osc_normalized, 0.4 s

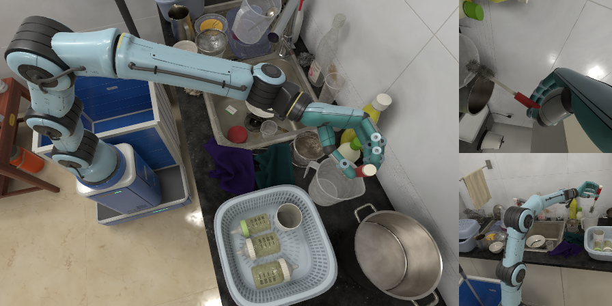R 663 752 539, 95 8 -30, -2 98 21, 15, tips 19 39 148, 25 72 149, 5 71 149, -15 69 145, -33 69 130. Camera 776 461 1028, -41 8 -91, 26 97 -3

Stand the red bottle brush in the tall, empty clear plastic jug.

[-0.017, 0.014, -0.458, -0.022, 0.017, 0.023, 0.99, 0.000, 0.000, 0.000, 0.000, 0.000, 0.000, 0.000, 0.000, 0.000, 0.000, 0.000, 0.000, 0.000, 0.000, 0.000]
